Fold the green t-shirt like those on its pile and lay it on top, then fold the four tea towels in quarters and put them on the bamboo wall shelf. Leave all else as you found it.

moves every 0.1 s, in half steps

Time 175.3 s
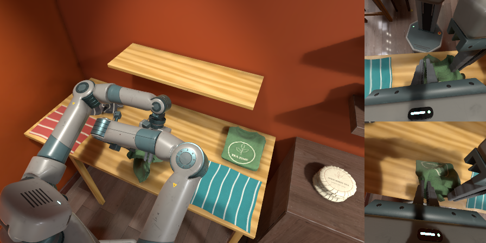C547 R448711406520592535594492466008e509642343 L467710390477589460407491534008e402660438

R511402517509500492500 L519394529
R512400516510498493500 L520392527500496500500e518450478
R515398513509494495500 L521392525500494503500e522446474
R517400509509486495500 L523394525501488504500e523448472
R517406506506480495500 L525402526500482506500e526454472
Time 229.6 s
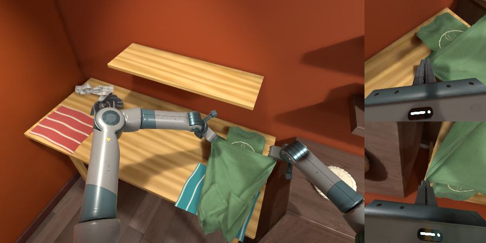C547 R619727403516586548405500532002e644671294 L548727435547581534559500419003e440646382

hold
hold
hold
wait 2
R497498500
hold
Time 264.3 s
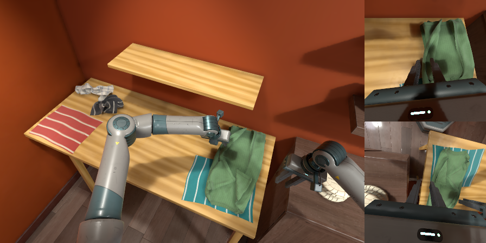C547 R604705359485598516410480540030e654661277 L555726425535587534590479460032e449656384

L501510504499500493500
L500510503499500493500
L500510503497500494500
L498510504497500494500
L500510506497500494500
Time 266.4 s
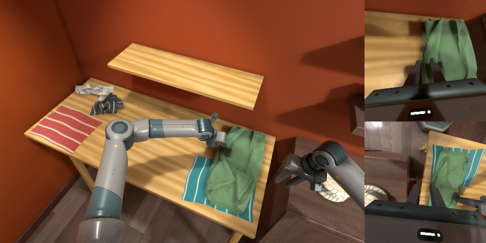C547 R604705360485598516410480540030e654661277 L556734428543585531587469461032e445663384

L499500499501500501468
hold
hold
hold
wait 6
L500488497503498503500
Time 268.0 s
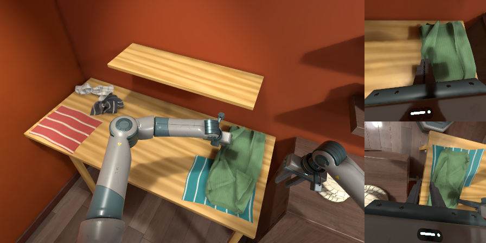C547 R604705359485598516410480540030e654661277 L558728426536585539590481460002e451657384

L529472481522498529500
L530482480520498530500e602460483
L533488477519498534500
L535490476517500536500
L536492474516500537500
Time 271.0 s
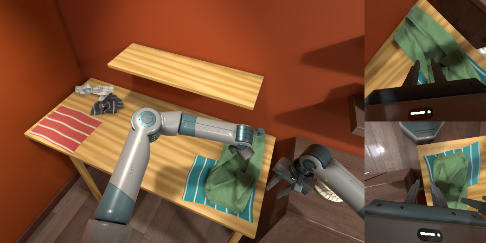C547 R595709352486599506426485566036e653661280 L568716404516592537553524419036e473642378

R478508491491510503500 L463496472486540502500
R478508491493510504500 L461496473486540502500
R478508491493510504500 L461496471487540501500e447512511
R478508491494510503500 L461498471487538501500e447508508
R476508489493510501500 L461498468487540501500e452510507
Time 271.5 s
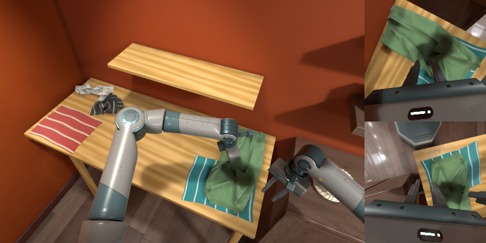C547 R590712350483599501432488573036e652662282 L559715397524595520524515404036e460644381

R476508489493510501500 L463498469489540503500e457518507
R478508491491510503500 L463498469489540503500e460522507
R479508492493510504500 L463498469489540503500e464520506
R479510492493510504500 L464496468489540503500
R479510492494510503500 L467496468489540503500
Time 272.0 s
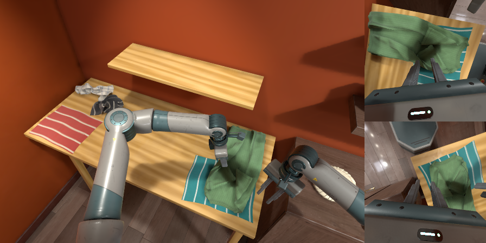C547 R586714349482598497438490578036e650663285 L552715391526596506497508400036e450647382

R479510492494510503500 L470496468489540503500
R479510492494510503500 L471500469490540501500
R480510494493510504500 L475498468490540501500
R480510494493510504500 L477500467492540500500
R480512494493510504500 L477500467493540501500
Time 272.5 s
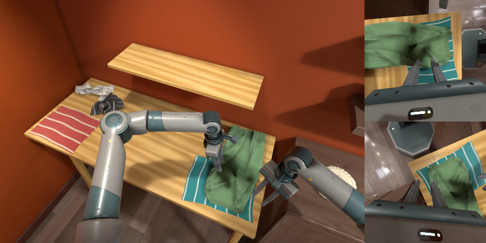C547 R582717347479597494445493583036e649664287 L546715384525596490464500407036e445651383

R480512494493512504500 L478502465494542500500
R480512494494512503500 L478506465494542500500e497518503
R480514494494510503500 L478508465494542497500e496514501
R479516495496510504500 L478512463494540497500e494520503
R478516494494510505500 L477516461497540497500e494524503
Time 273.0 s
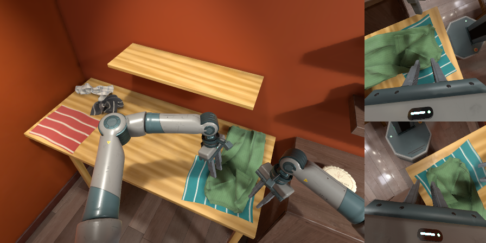C547 R577720346476597491452496587036e648667288 L542717377521596479437497422036e443654383

R478516494494510505500 L477520461497540497500e494524503
R478518494494510505500 L477524461499542496500e494528503
R477520497494510505500 L478526463497542494500e494530503
R479520498494512505500 L478526463497542494500
R480520497494510505500 L480528464497540494500
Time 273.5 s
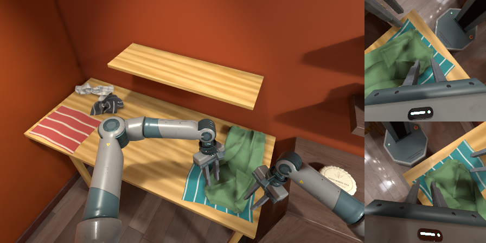C547 R573724346471595489458498591036e648670289 L538722370517595473418499443036e441659384

R480518497496510504500 L481530466499540496500
R484516498496508504500 L484526471497534497500
R489512500497508503500 L488520478499526499500
L493510487499516499500
R496502498
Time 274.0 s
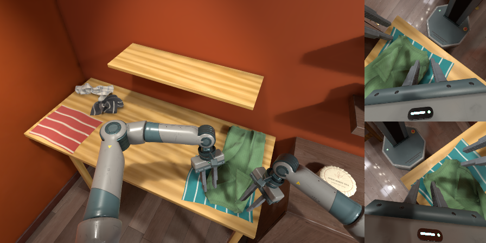C547 R570727346468594488464500593036e647673290 L535727364513594468407500464036e441664384

hold
hold
hold
R497508497 L499508499
R496518498 L499520499
R493534498 L500536497
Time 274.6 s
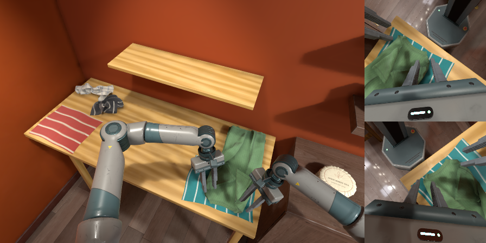C547 R570729346468594488464500593036e647674290 L535729364512594468407500464036e442665384

R490546498 L500546497
R487554498e493526507 L500554497e506526500
R487554498 L500554497
R490546498 L500546497501498501500
R493534498 L499534499
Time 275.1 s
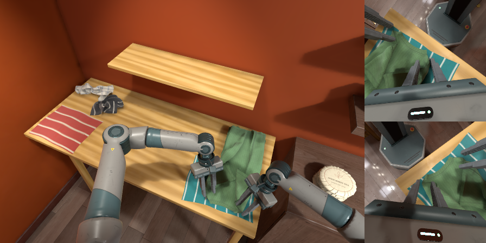C547 R568740346468594488464500593036e646679291 L535740364512594468407500464036e442671384

R494520497 L499520499
hold
R499502499
hold
hold
hold
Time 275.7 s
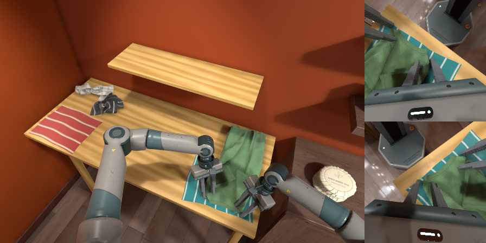C547 R567742346468594488464500593035e646680291 L535743364512594468407499464036e442672384

R499498499
R499498499500500500464 L500498497500500500464
hold
hold
hold
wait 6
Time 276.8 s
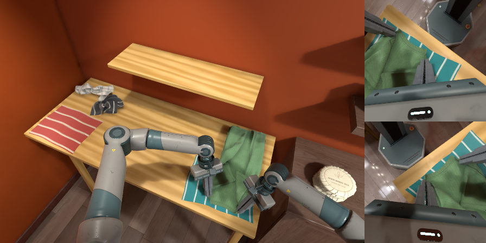C547 R567742346468594488464500593004e646680291 L535743364512594468407499464003e442672384

R501484504499504501500 L501484504499496499500
R504468510498508504500 L505466511497492497500
R509442519498516507500 L508442520493486496500
R512426524498520510500 L512426524492480494500
R515414530498524510500 L512414527490478493500
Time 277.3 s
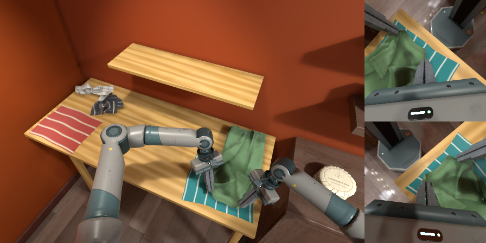C547 R569735349464593489471500596004e647677290 L536735367516593466410500457003e441670384

R516412532497524511500 L513410529490476493500e490464498
R516410532497524511500 L513410529489476494500
R515414530497524511500 L516412529490476495500
R512424527498520510500 L512424524492480494500
R508442520498516507500 L509442519493484496500
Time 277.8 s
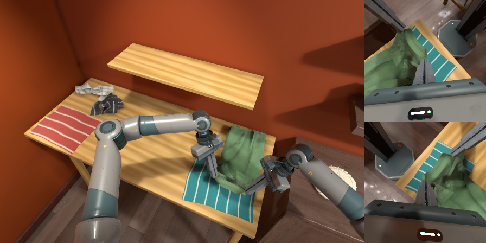C547 R572716356455589494488500599004e648671289 L540716373526589463419500442003e438662384

R505464511 L504464510
R501482504
R500494500500502500500 L500494500500498500500
Re501496501
hold
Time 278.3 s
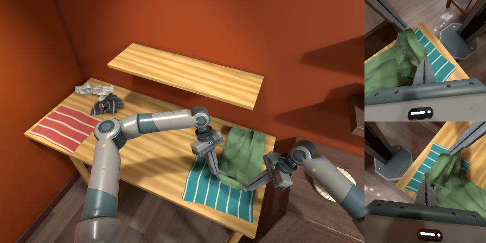C547 R573712357453588496492501600004e648669289 L540712375529588463421500438003e438661384

hold
hold
hold
R504490507503506503500 L503490506499494499500
R508480517503514506500 L508478514497486494500
R515466530505524511500 L513466529495476489500
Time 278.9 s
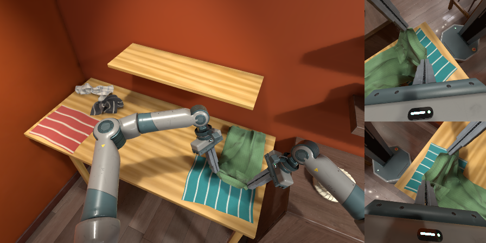C547 R574710359451587499497500600004e648668288 L541710376532587464424501435003e437661384

R519458537505532514500 L517458536492470486500e477494497
R523454545508536517500 L520454542491466484500
R523454547507538519500 L523454545491464484500
R524458549507538519500 L523458545491462484500
R524462549507538519500 L521462546491462484500
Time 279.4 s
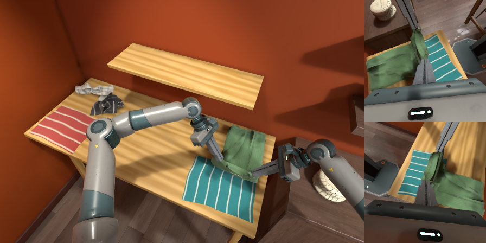C547 R578702368443581515521497598003e651668283 L545702385549581468441503419003e432660383

R523464547507538519500 L520464544491462484500
R523468547508536517500 L520466544492462483500
R524470549508538517500 L521470546492462483500
R524474549508538517500 L523474545492462483500e483502497
R523476550508538517500e509502483 L523478547492462483500
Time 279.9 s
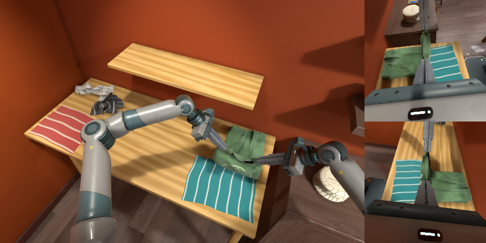C547 R584695380440571537550497587003e654669279 L551695396567571480469502405003e427661382

R524480552508538517500 L523480547492462483500
R524484552509538516500 L523484547492464483500
R525488553509538516500 L524488549495464483500
R527496555511538514500 L525494553496462484500
R531500559511538514500 L528500556498460483500
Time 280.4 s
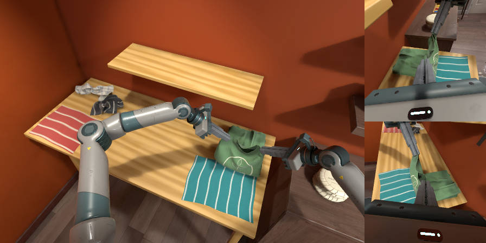C547 R589693392445562557572500569003e655670276 L556693407578562497496500400003e423662381

R532506563512538513500 L529506560498460483500e504506502
R535512569512540510500 L531514565500462483500e511504503
R536520576514540509500 L533522570502462484500e521500505
R537528580514538506500 L535530575505462485500
R539534582514536506500 L537534575503464486500
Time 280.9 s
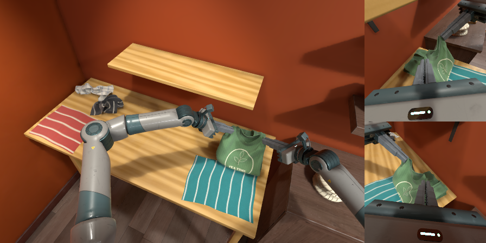C547 R597697408460552575589501546003e654673278 L563697423583552520525499403003e426662382

R537540580513534505500 L537538575505466487500
R539544579510532502500 L536544573505468490500
R536548576508530500500 L535548572506470495500
R537552575503528497500 L533552570504472499500
R535558572497524497500e457526560 L532554569501476504500
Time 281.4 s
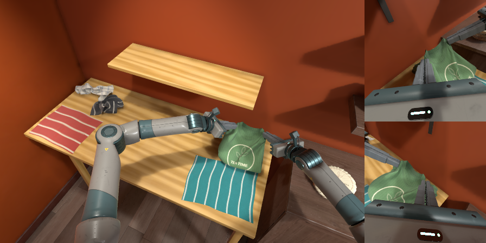C547 R604706424475547585596500528003e649680286 L570706437580548538543499410003e436669384

R535560569492520497500e454510562 L532560566497480508500
R534564565485514495500e447504569 L529564563494486514500
R529568560479510495500e440500573 L527570557491490520500
R527570555475506494500 L524570552488494522500
R519564540478504494500 L517564539488496519500
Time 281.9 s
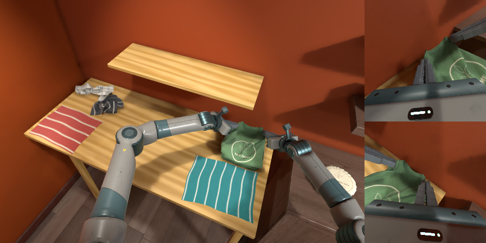C547 R612723439485559579598500519003e638681300 L577723452569559542552500414003e453672384

R513550526482504495500 L511552523491496517500
R505530511 L504530510
L501512501
hold
L499500499499500501500
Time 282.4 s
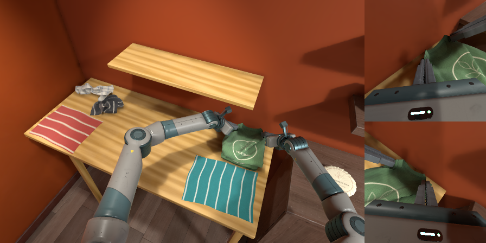C547 R613728442487564576599500517003e632681306 L578728454565564541553500415003e461674384

hold
hold
hold
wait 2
R500498497499500499521 L499498496500500500521
hold
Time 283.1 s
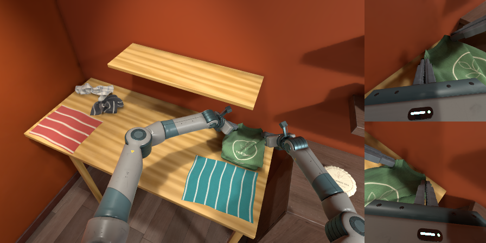C547 R613728442487564576599500517005e632681306 L578728454565565540553500415003e461674384

hold
R497498497500500500500
hold
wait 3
R500486489 L492486494
R501474480 L483474488e486482502
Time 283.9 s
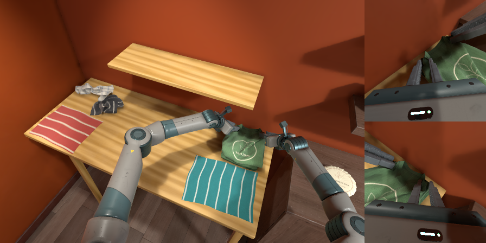C547 R613728441487564576599500517024e632681306 L578728454565565540553500415024e461674384

R504458466 L472458482
R504450458501500501500 L465448478
R505450459 L465450478
R504460466 L471460481500500500500
R502474479 L482478487
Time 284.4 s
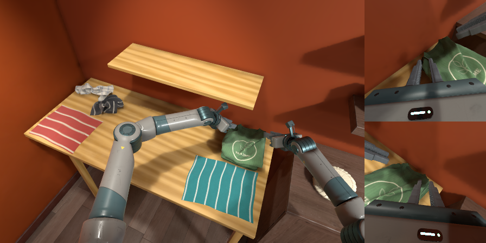C547 R614719435487564576599500517024e639677299 L572719450565565540553500415024e452667384

L492488494
hold
hold
hold
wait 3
R492494483496504498507 L491494484497496503508
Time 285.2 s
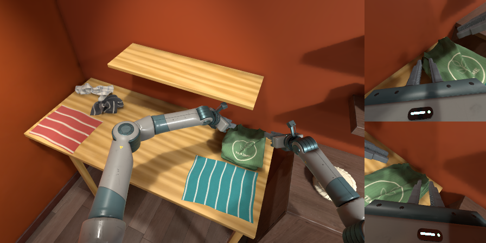C547 R615718434487564576599500517024e640676298 L571718450565565540553500415024e451666385

R484490463492508500500 L480490467496492507500
R473482437484514501500 L468482442490484512500
R468476417479520501500 L457476425485480517500e483450497
R463472406473522501500 L453472415482478519500e490442495
R462474401472524502500 L449474414481476521500e495442494
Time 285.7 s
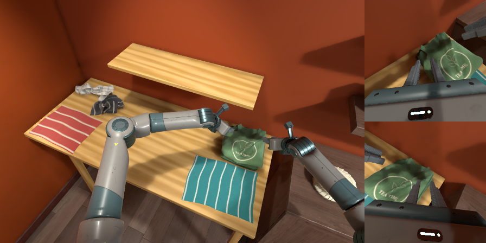C547 R610715423493571571600502508031e644670294 L566715440556571542561498421032e447658384

R460474400472524502500 L447476412480476519500e496446493
R460474400470524501500 L446476411480474519500
R462474398470524501500e494446503 L446474411481474521500
R459474398469524502500 L447472409480476522500
R460474397469526502500 L449472408480476522500
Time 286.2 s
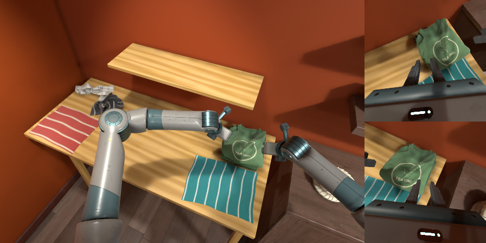C547 R602710402504583555599502490031e645659292 L555710422538583540575498434032e445646382

R460474400469524502500 L450474409478476521500
R466478414473520501500 L456478421481478518500e513460490
R472482433479516501500 L465482440485484514500
R483488458 L478490463490490510500
L489496480
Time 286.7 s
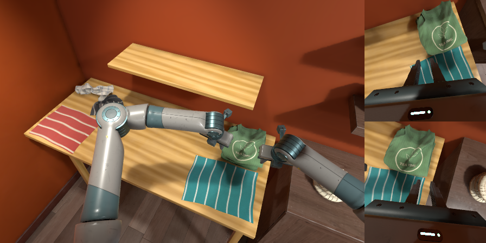C547 R595705383511592538596500474031e643652293 L545705405521592533585500447032e446638380

L496498493
hold
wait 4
L500498497
hold
hold
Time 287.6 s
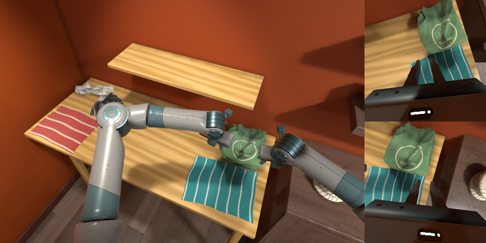C547 R595705383511593536596500473031e643651293 L545705405520593532585500447032e447638380

R493506484500502500497 L516508491499498501496
R485518467 L534518484497496503500
R479532446501502499500 L559532475494492503500
R472542430503502500500 L576542467493488504500
R468550420 L587548461493486504500e611522495
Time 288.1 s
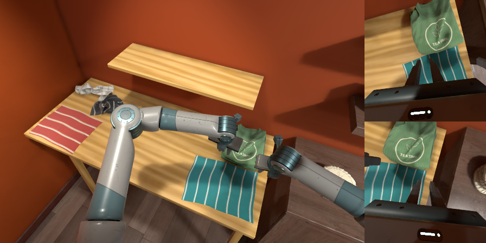C547 R591711374511592537596500472028e645653291 L555711401516594529587500451028e457640381

R467552416503502500500 L592550460493486504500e616524489
R466552414 L592552460491486503500e615530485
R466552414501502499500 L590552462490488504500e614536481
R464552416500502500500 L590550462490488504500e614540475
R466550417500502500500e509526492 L590550462491488503500e610542471
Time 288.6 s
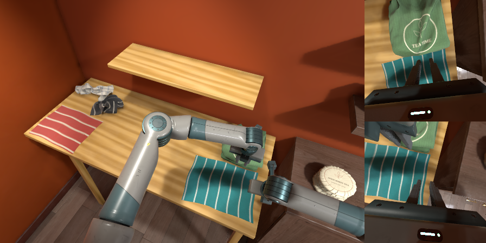C547 R585721357512591539596500471028e649659287 L573721394510596524591500460028e482646377

R464552416501502501500e506528495 L590550462491486503500e611544464
R464550418503502500500 L589550463491486503500
R469542430 L576542467493488501500
R476532446500502500500 L557532473496492501500
R484518468 L532518484
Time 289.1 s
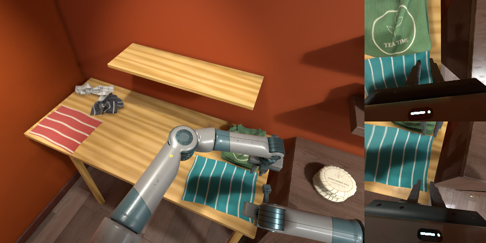C547 R579732341513591540595501469028e650665286 L592732386505598519595501469028e503654369

L513506493500498500500
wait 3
R499498499
hold
hold
L496498501
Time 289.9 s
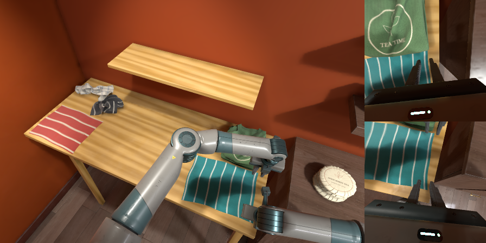C547 R578733340513591540595500469028e649666286 L593733386505598519595501469028e505655368

hold
hold
hold
R499502499 L497502500
R499524499 L497526508
R499548499 L500550517
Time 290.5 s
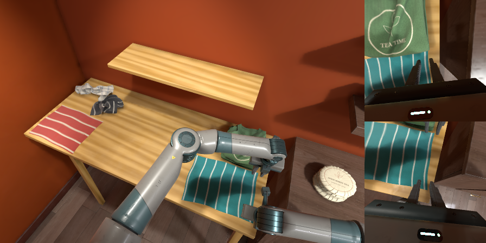C547 R578734340513591540595500469028e650667286 L593734386505598519595501469028e505656368

R499556499 L498560516
R497548500 L500550508
R497528500 L499532501
R496514498 L497516497
R497506497 L496508498
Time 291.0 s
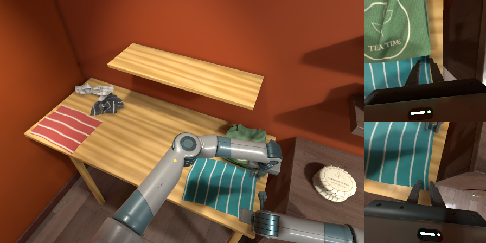C547 R579743340513591540595500469028e649674286 L594744388505598519595501469028e506663368

R499504499 L496506498
R499504499 L497506500
R497504500
R497504500500500500497 L497508500
R497504500500500500490
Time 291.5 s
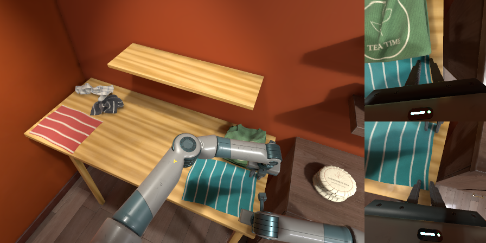C547 R578743339513591540595501469027e649675286 L594744388505598519595501469028e506663368

R499504499499500499505
R500504500499500499509
hold
hold
hold
hold
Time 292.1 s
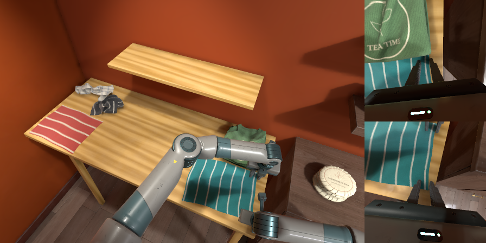C547 R578743340513591540595500469028e649675286 L594744388505598519595501469028e506664368

R497504500499500499490 L494506500499500499490
R491502503499500499490 L490504501499500499490
R489502503499500499491 L487504504499500499490
R484504504500500500491 L484504504500500500491
R487502504500500500495 L484504504500500500493
